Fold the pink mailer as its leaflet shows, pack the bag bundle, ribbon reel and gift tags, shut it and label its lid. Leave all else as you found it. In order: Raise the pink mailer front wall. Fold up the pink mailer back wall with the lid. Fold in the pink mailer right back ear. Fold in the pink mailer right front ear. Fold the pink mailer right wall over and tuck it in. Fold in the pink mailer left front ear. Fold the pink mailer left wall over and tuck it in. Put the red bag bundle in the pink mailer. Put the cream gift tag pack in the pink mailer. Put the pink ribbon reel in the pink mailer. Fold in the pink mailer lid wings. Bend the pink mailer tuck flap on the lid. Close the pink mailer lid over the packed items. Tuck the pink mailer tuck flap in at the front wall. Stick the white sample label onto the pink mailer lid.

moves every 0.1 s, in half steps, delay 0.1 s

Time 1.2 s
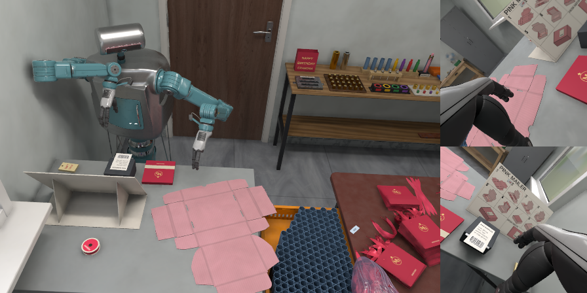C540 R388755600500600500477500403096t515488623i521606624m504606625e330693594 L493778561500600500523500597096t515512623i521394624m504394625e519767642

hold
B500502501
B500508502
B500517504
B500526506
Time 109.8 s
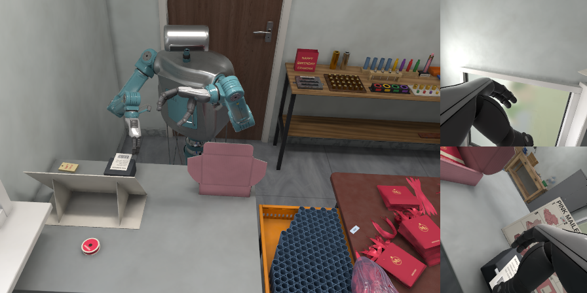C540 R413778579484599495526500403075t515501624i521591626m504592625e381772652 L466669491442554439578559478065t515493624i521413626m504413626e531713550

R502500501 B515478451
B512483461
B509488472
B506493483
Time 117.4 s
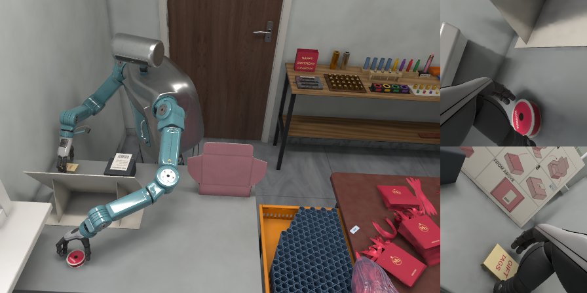C540 R336805571492600501487500401068t515506624i521590626m504589625e347780663 L383805448493594467598500478084t515502625i521404626m504402626e464754500

R500514500t500505500i500496500m500495500 L500516500t500496500i500503500m500504500
Rt500505500i500496500m500495500 Lt500496500i500504500m500505500
Rt500504500i500496500m500495500 Lt500496500m500505500
Rt500504500i500496500m500495500 Lt500496500i500503500m500505500
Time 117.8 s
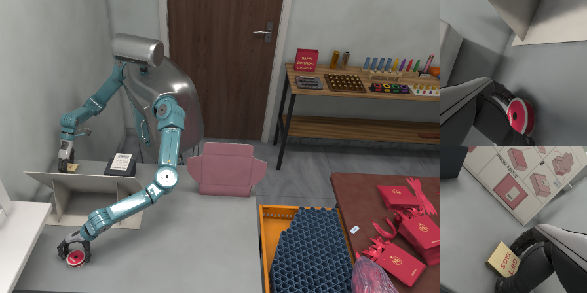C540 R336809571491600501487500401057t515512624i521585626m504583625e348782663 L383809448493594467598500478074t515497625i521409626m504407626e463756501

Rt500504500i500495500m500495500 Lt500496500i500504500m500505500
Rt500504500i500495500m500495500 Lt500496500m500505500
Rt500499500i500495500m500499500 Li500504500m500505500
Ri500495500 Lt500497500i500504500m500505500
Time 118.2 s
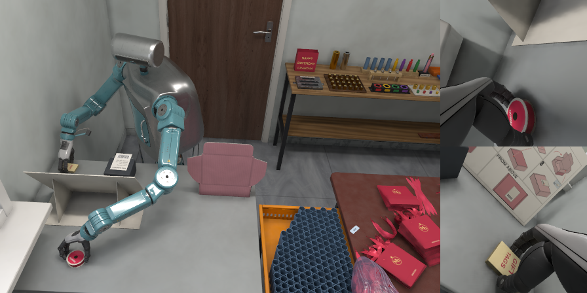C540 R336809571491600501487500401048t515515624i521579626m504578626e348782663 L383808448493594467598500478063t515492625i521414626m504414626e463756501

Ri500494500 Lt500497500i500504500m500501500
Rt500504500i500498500m500498500 Lt500501500i500504500
Rt501510499i500497499m500497499 Lt500499500i500500499m500501500
Rt501515499i500494499m500495499 Lt500493500i500503500m500504500
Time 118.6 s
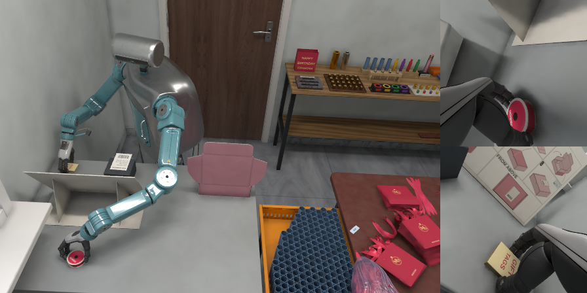C540 R336809571491600501487500401048t515514624i521576626m504577626e348782663 L383808448493594467598500478061t515492625i521417626m504415626e463756501

Ri500492499 Lt501487499i500506500m500505499
Rt501514498i500491499m500494499 Lt501486499i500508500m500505499
Lt500487499i500509499m500506499
Lt500487499i500510499m500507499
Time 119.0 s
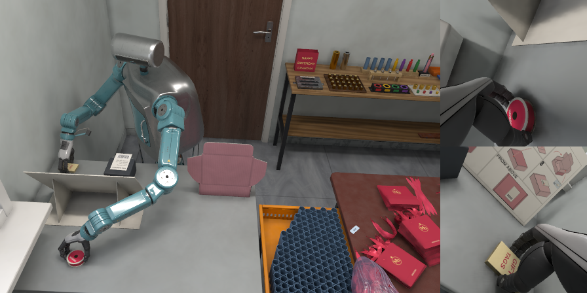C540 R336809572491600501487500401045t515516624i521576626m504576625e348782663 L383808448493594467598500479056t516488624i521417626m504417625e463756501

hold
hold
R500484500 L500480500
R500466500 L502460501
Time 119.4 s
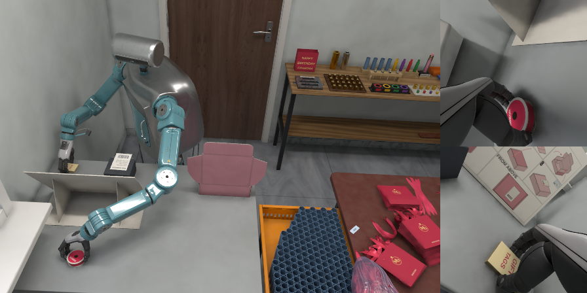C540 R336809571491600501487500401045t515516624i521576626m504576625e348782663 L383808448493594467598500479055t515489624i521418625m504418625e463756501

R503448505 L507442501500502500500
R507440517498500499500 L517434499502506501500
R512432537498498496500 L541416496506512502500
R519426557498498493500 L563402494509516505500
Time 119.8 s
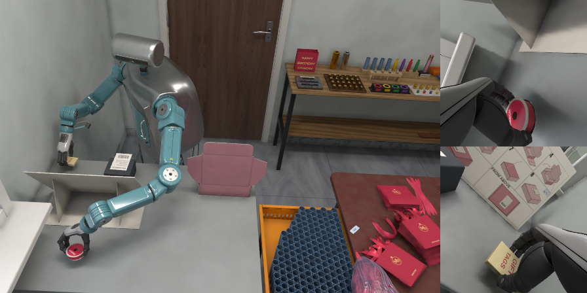C540 R337799573492600501487500401045t515516624i521576626m504576625e346779663 L385798448492594467597500477055t515489624i521418625m504419625e466751500

R526424565497498492500 L576394495509520505500e548450491
R526428568497496492500 L579394495509520505500e541448493
R522438559497496492500 L579394495512520505500e528452495
R517452547498498493500 L576394498512520505500
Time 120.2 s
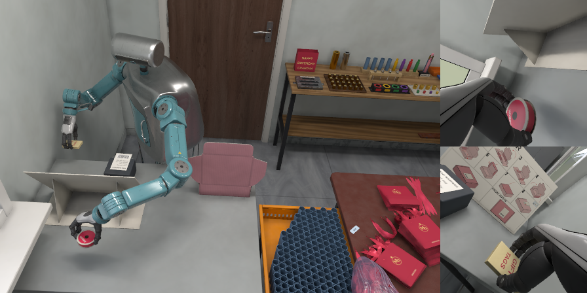C540 R342782587497600497489497401045t515516624i521576626m504576625e342776670 L401773447484596475593506463055t515489624i522418625m504419625e476741498

R509474526 L567390505510520506500
L554388518509518505500
L534388537508514507500
R500500500 L511390555506510505500
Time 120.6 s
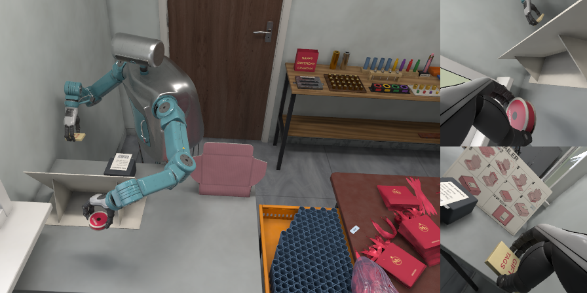C540 R344777592500600497490497401045t515516624i521576626m504576625e341774674 L414750450477596485586513451055t515489624i522418625m504419625e479733497

L486400570505506504500
L464410580502500504500
L449424588500496506500
L441430592500496506500e491488498
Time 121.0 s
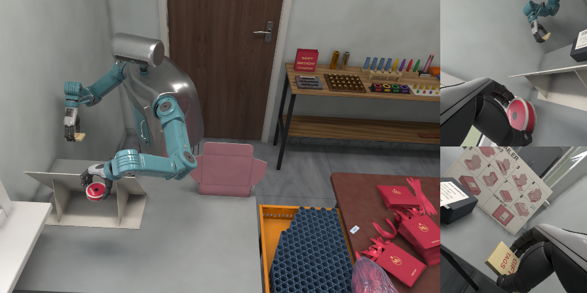C540 R344777592500600497490497401045t515516624i521576626m504576625e341774674 L410729465473595487585517449055t515489624i521418625m504419625e480729497

L437434594500496506500e471490493
L434436594499496504500e454490492
L435436592499494504500
L437434594500494506500
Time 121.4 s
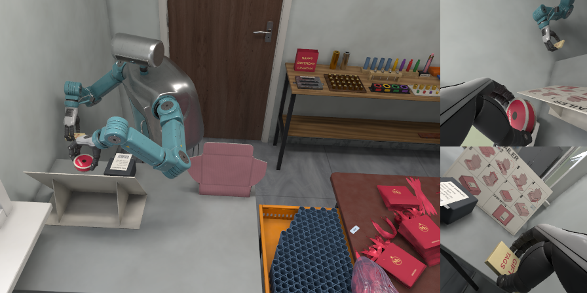C540 R344777592500600497490497401045t515516624i521576626m504576625e341774673 L396715485471594484586519452055t515489624i521418625m504419625e474727496

L437436594500494506500
L435436592499494504500
L437436591498494506500
L439436591499496507500
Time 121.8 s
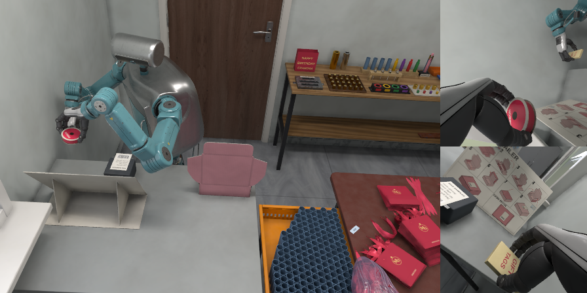C540 R344777592500600497490497401045t515516624i521576626m504576625e341774673 L382701504469593482587521456055t515489624i521418625m504419625e458721495

L447446579499496504500
L457458561500496503500
L475476534500498503500
hold
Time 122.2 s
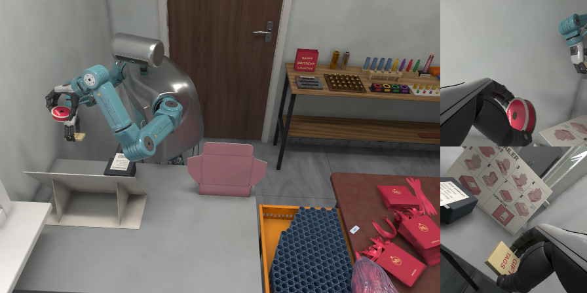C540 R344777592500600497490497401045t515516624i521576626m504576625e341774674 L372691519467592480588523459055t515489624i522418625m504419625e443711499

hold
L501500498
B499499501
B493496505
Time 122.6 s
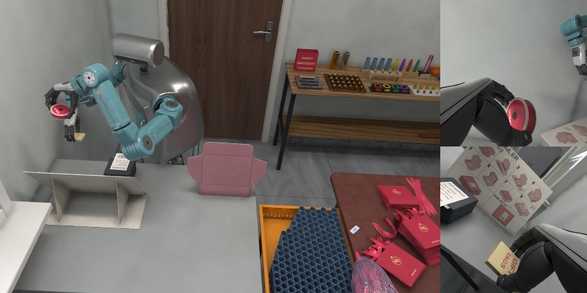C540 R344777592500600497490497401045t515516624i521576626m504576625e341774674 L371690520466592480588523459055t515489624i522418625m504419625e441710499

B482491514
B469484523
B459478531
B452474537
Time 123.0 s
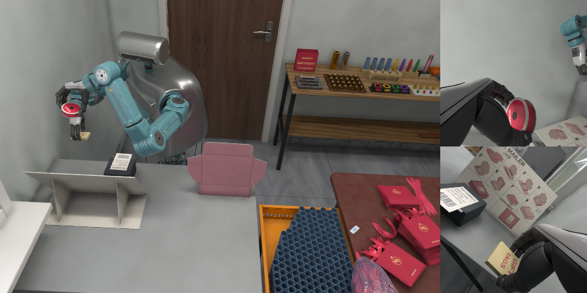C540 R352777596500600497495497400045t515516624i521576626m504576625e343774676 L383690525467592479590523463055t515489624i521418625m504419625e451711506

B449472540
B449472539
B452474536
B459477531
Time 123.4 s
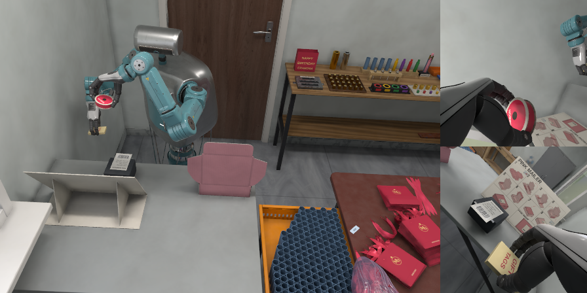C540 R369777607500600497507497400045t515516624i521576626m504576625e351774686 L408690541470592475594524474055t515489624i521418625m504419625e477711529

B469483524
Rt499514498 B481490515
B493497507
B497503508
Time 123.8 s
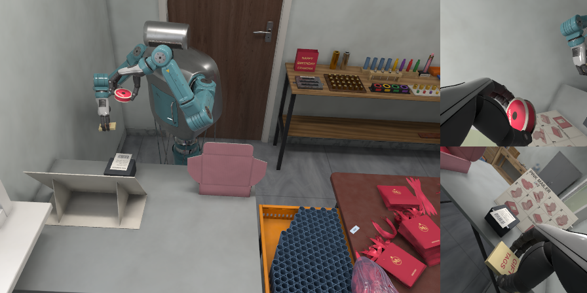C540 R377777615500600497513497401045t515516624i521576626m504576625e355774693 L421690551472592473595524480055t515489624i522418625m504419625e493711546

B494509517
B488514529
B482518541
B477522551
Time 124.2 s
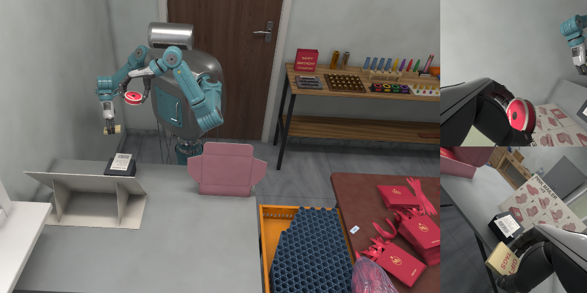C540 R387777608501600497520497402045t514516624i521576626m504576626e359774687 L435690547474592471596523486055t515489624i522418625m504419625e504710547

Rt502514498 B473525559
B470528566
B467530571
B466532575
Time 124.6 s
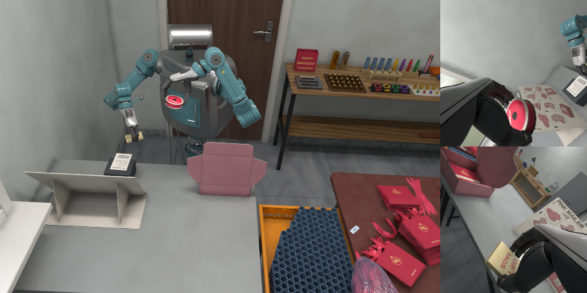C540 R418777595501600497538497407045t515516624i521576626m504576626e374774668 L477690544479592467597523505055t515489624i521418625m504419625e542711557

B465532576
Lt501487499i498509499m501505499 B465532576
B467531574
R499500502498500499500 B469529570
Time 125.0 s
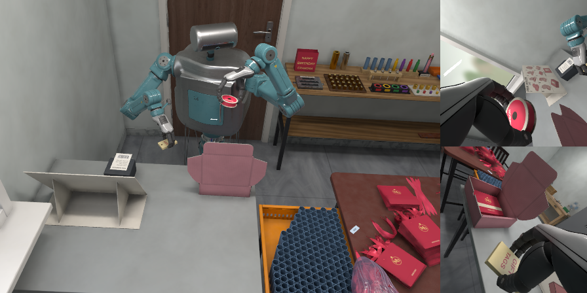C540 R460777587502600498558497419045t515516624i521576626m504576626e400774648 L529690551488592463593524527055t515489624i521418625m504419625e589711579

B472527564
B475524556
B479520547
B484516537
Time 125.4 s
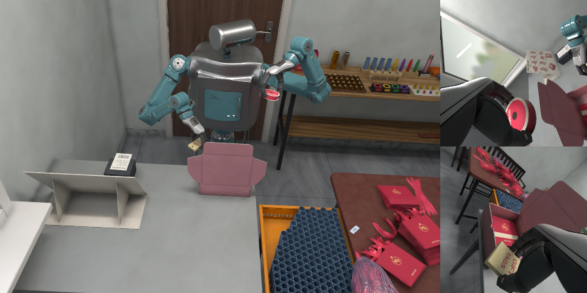C540 R494777589502600498572497431045t515516624i521576626m504576626e425774637 L568690566495592461587524544055t515489624i520418625m504419625e624711606

B489511526
B494506514
hold
hold
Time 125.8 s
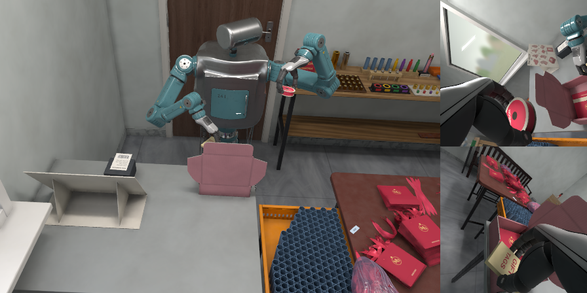C540 R506777591503600498577497436045t515516624i521576626m504576626e436774633 L581690573497592461583524550055t515489624i520418625m504419625e637711619

hold
hold
hold
hold
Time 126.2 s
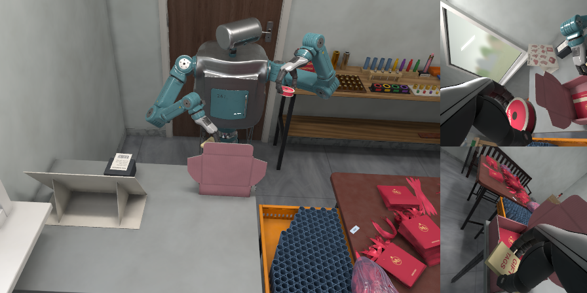C540 R506777590503600498577496436045t515516624i521576626m504576626e436774633 L581690573497592461583523550055t515489624i520418625m504419625e637711619

R500500500
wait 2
L491530495498500499500
L482564490496500499500
L473594485494498498500
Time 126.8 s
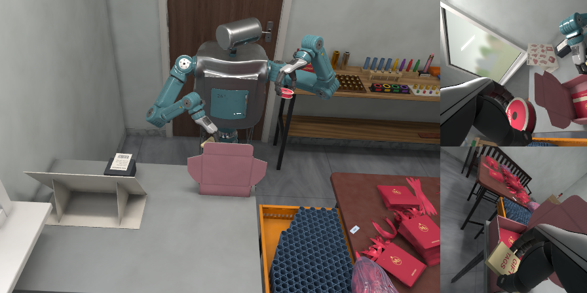C540 R506777590503600498577496436045t515516624i521576626m504576626e436774633 L580694572498592460584523550055t515489624i520418625m504419625e638712619

L469610484494498498500
L466616484494500498500t499487498i501509499
L465616483494500498500
L465616483494498498500
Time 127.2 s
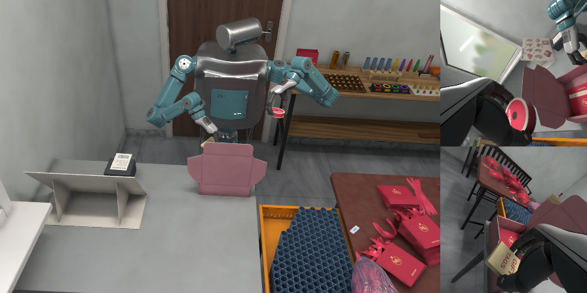C540 R506777590503600498577496436045t515516624i521576626m504576626e436775633 L573717568500590456584524549055t515489624i521418625m504419625e641726621

L462616483497496497500
L459614483498492496500
L454612483501490496500t502487499
L449606485505486494500
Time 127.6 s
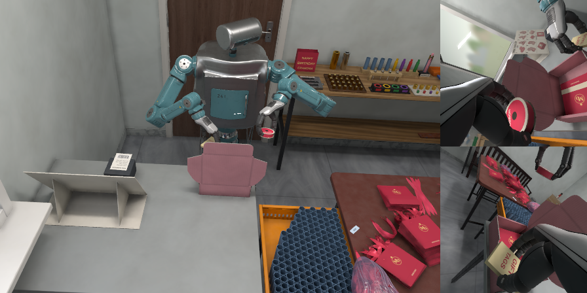C540 R506777590503600498577496436045t515516624i521576626m504576626e436774633 L566739565504589454582523552055t514489624i522419625m504419625e641739623

L448600484508482494500
L442594484511478494500
L438592486515474492500
L435590486516470490500e411530462
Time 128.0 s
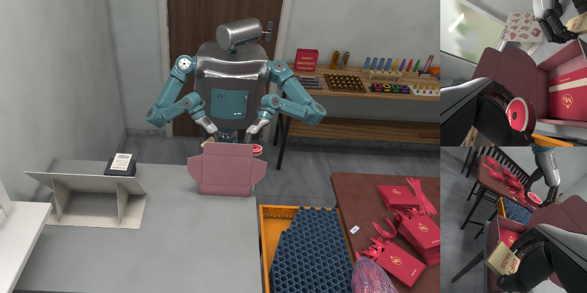C540 R506777590503600498577496436045t515516624i521576626m504576626e436774633 L554763561515591462574515565055t515489624i522419625m504419625e630749617

L435590486518468492500e409526468
L447588488515472492500
L460586491511480494500
L478584494505490497500
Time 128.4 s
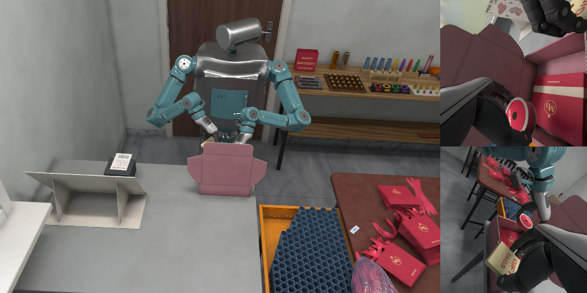C540 R506777590503600498577496436045t515516624i521576626m504576626e436774633 L542783559527594478559502580055t515489624i522419625m504419625e612756611

L491582498503496500500
L498572499
L500558500
L500540500
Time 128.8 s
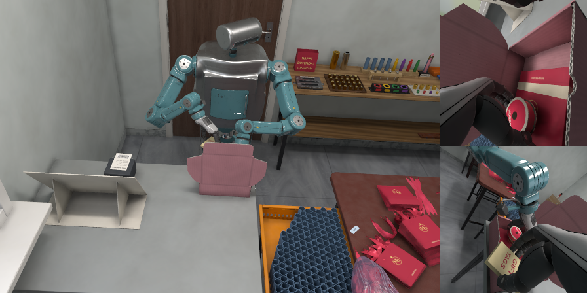C540 R506777590503600498577496436045t515516624i521576626m504576626e436774633 L540799558529594481556500583055t515489624i522419625m504419625e608763613

L502526501
L500512500
hold
hold
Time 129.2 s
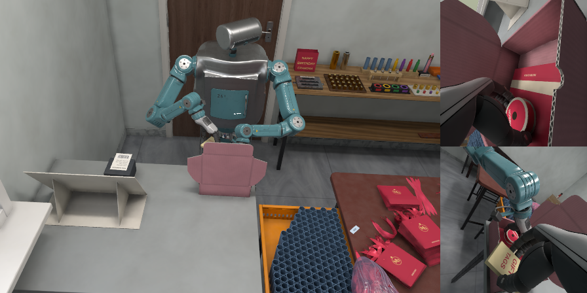C540 R506777590503600498577496436045t515516624i521576626m504576626e436774633 L540804559528594481557500582055t515489624i522419625m504419625e608766615

Lt501490500i499507500m500503500
L500498500t500497500i500502500m500501500
Lt500501500i500499500m500499500
L500494500t500501500i500499500m500499500
L500472500t500502500i500498500m500498500
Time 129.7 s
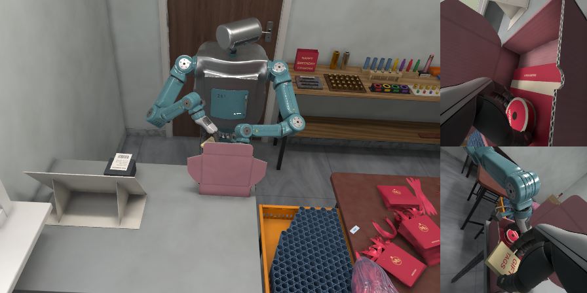C540 R506777590503600498577496436045t515516624i521576626m504576626e436774633 L540804559528594481557500582057t515490624i521417625m504418626e608766615

L500444500t500502500i500498500m500498500e503472484
L503416500499502502500t500505500i500495500m500494500e508460478
L510400501497508503500t500510500i500490500m500489500
L526400501492520506500t500511500i500489500m500488500
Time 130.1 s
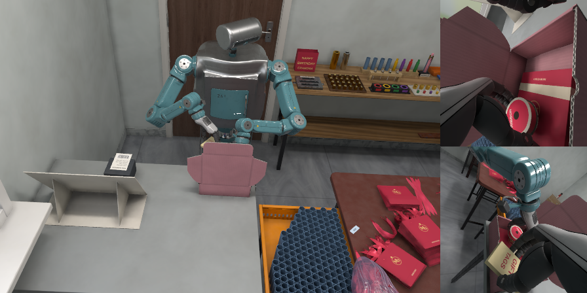C540 R506777590503600498577496436045t515516624i521576626m504576626e436774633 L540793559528594480557501582063t515493624i522414625m504415626e608761612

R501500496500498500500 L540410503488532511500
R511504475499490502500 L551424502487540515500t500503500
R524506452497480503500 L552436501487544515500
R535510427496470505500 L545446497491546513500
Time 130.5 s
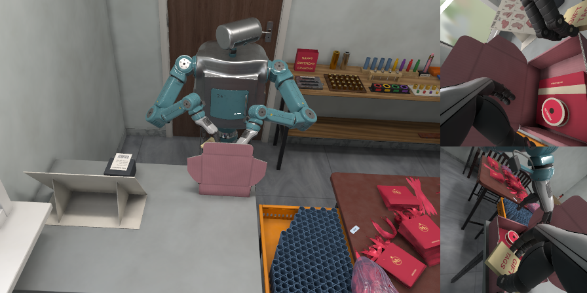C540 R506778588503600498579496438045t515516624i521576626m504576626e437774632 L547773559515594468573511568085t515503624i522404625m504403626e622754614

R539512412495464506500 L536454492498548511500
R542516406493460508500 L526462485505548510500
R539522409492462506500 L521470482508548509500
R532540427493470505500 L517476480506550508500
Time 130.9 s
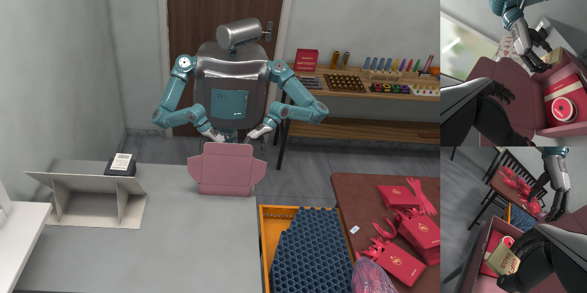C540 R514780571499600495592499460045t515516624i521576626m504576626e446768622 L554763557495593464590520539085t515503624i522404625m504403626e634748620

R523556449496478502500 L517478480503550508500
R514570472497488500500 L520478480498548511500
R504574490 L524478481491546516500
R500568500499500502500 L530480481483544520500
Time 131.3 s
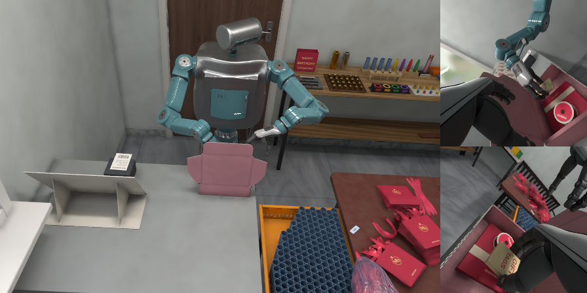C540 R520791559498600492597500476045t515516624i521576626m504576626e454766618 L558758553477593471596526506085t515503624i522404625m504403626e632746617

R500554500 L533482481479542521500
R500536500 L534482479475538523500
R500522500 L531482477475536523500
R500512500 L525486466477532520500
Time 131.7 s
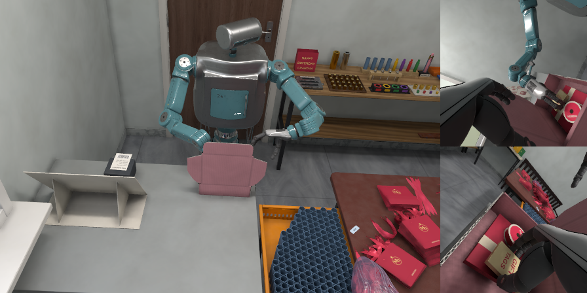C540 R520802559498600492597500476045t515516624i521576626m504576626e455770621 L563754549456585470589538476085t515503624i522404625m504403626e628748615

L515492452483526517500
L500498452489516509500
L489504458
R499500502t502514498i499491498m501495499 L490504475
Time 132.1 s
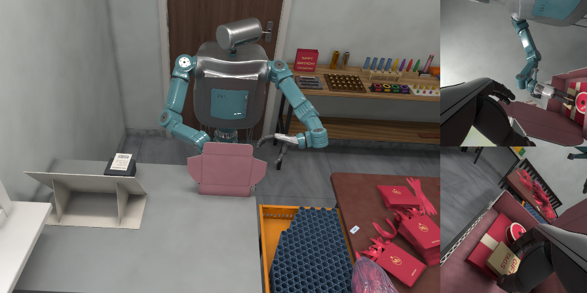C540 R520804559498600491597500476045t515516624i521576626m504576626e455771621 L566751540437571470575545451085t515503624i522404625m504403626e617741608

hold
hold
hold
hold
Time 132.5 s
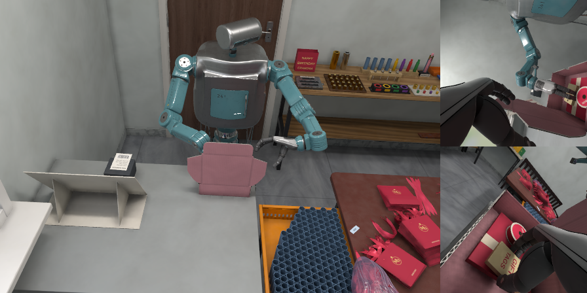C540 R520804559498600491597500476045t516516624i521576625m505576626e455771621 L565751537437572469575544451085t515503624i522404625m504403626e613737605

hold
L501502498
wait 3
Rt500507499i500496499m500497499 Lt500494500i500505500m500505500
R500494500t499500500i500499500m500499500 Lm500510500
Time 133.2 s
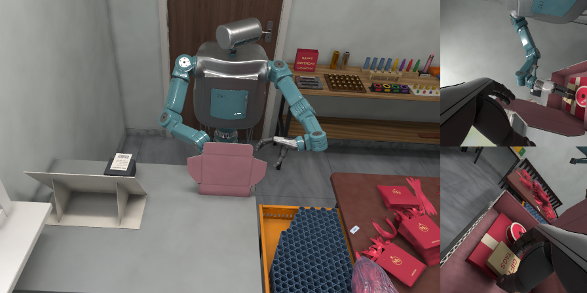C540 R520804559498600491597500476045t516516624i521576625m505576626e455771621 L565752537438572469575544451085t515503624i522404625m504403626e613737605

R500472500t500499500i500501500m500501500 Lt500494500i500505500m500504500
R500446500t500499500i500502500m500502500 Lt500495500i500505500m500505500
R496420499498498499500t500499500i500502500m500503500 Li500502500m500500499
R487406497497494495500t500498500i500503500m500503500 Lt500492500i499505500m500503499
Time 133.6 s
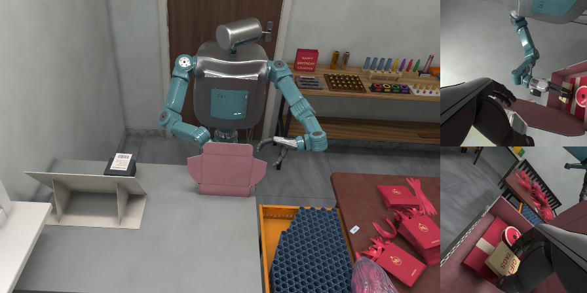C540 R520797559498600491597500476049t515514624i521578625m505578626e454769620 L565752537438572469575544451070t515495624i521411625m504411626e613737605

R464414493491484489500t500492500i500508500m500508500 Lt500498500i500502500m500501500
R440432490485474481500t500493500m500508500 Lt500494500i500505500m500503500
R423450488480470474500 Lt500502500i501500500m500501500
R416460487481470470500i500502500 Li500499500
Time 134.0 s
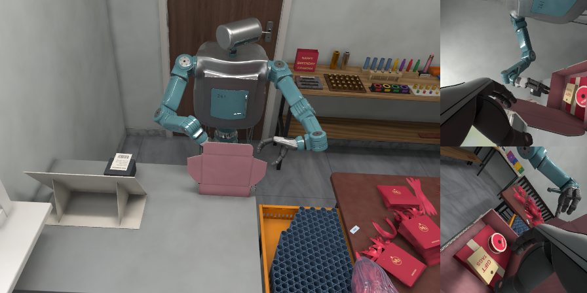C540 R511780557510598483599488490063t515507625i521585625m505586626e449763618 L565752537438572469575544451061t515490624i521415625m504413625e613737605

R414460489485470466500
R417456491488472463500
R421448490486474464500
R430438486481474467500
